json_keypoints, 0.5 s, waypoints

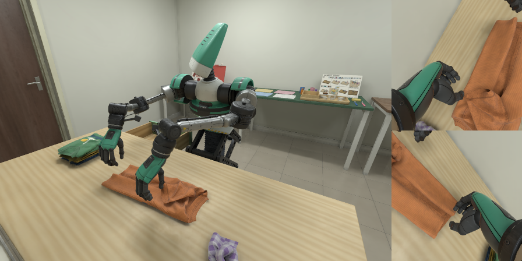R 654 -137 866, -14 -4 -99, 94 30 -15, 30, tips 15 24 124, 21 70 126, 4 70 125, -12 70 121, -28 72 109. L 711 135 870, -18 9 -98, -86 46 20, 30, tips 15 -24 124, 21 -69 125, 4 -69 125, -13 -70 122, -28 -72 110. Base. Camera 1050 517 1286, -78 -49 -38, -53 85 -1
{"right": {"points": [671.5, -132.2, 984.2, 630.7, -144.7, 869.3, 678.2, -129.8, 861.8], "thumb": [14.8, 24.3, 124.3], "index": [20.7, 69.5, 125.8], "middle": [3.8, 69.6, 125.4], "ring": [-12.4, 69.5, 121.3], "little": [-27.8, 72.0, 109.3]}, "left": {"points": [732.6, 123.7, 987.2, 689.7, 146.5, 874.7, 732.9, 123.3, 864.6], "thumb": [14.9, -24.2, 124.1], "index": [21.3, -69.3, 125.2], "middle": [3.8, -69.1, 125.1], "ring": [-12.6, -70.1, 121.6], "little": [-27.9, -72.3, 109.6]}, "base": [0.0, 0.0, 0.000]}

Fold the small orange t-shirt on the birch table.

{"right": {"points": [666.9, -132.3, 983.7, 626.0, -144.8, 868.7, 673.8, -129.9, 861.3], "thumb": [15.1, 24.6, 124.3], "index": [20.7, 69.6, 125.8], "middle": [3.9, 69.7, 125.3], "ring": [-12.4, 69.6, 121.3], "little": [-27.7, 72.2, 109.3]}, "left": {"points": [728.1, 123.3, 987.2, 685.0, 146.0, 874.7, 728.3, 122.8, 864.6], "thumb": [15.1, -23.6, 124.2], "middle": [3.8, -69.2, 125.1], "ring": [-12.6, -70.2, 121.5], "little": [-27.8, -72.4, 109.6]}, "base": [3.4, 0.0, 0.000]}
